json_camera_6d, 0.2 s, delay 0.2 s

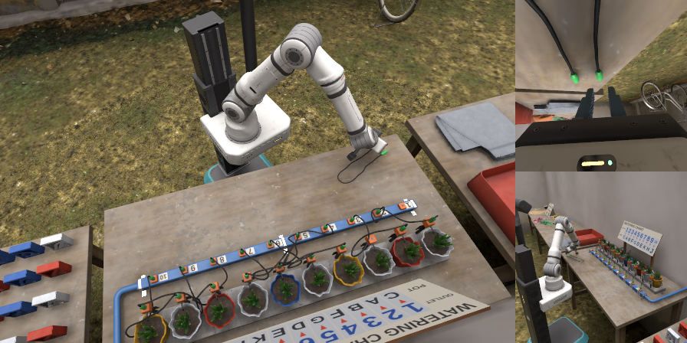R 484 -124 1129, 57 -4 82, -65 -64 42, 24. Base. Camera 969, -5 -52 -85
{"arm": {"position": [0.484, -0.124, 1.129], "rotation": [-0.503, 0.771, 0.390, -0.650, -0.635, 0.418], "gripper": 0.024}, "base": [0.000, 0.000, 0.000]}

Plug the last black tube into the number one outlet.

{"arm": {"position": [0.485, -0.113, 1.146], "rotation": [-0.500, 0.775, 0.387, -0.656, -0.631, 0.414], "gripper": 0.024}, "base": [0.000, 0.000, 0.000]}
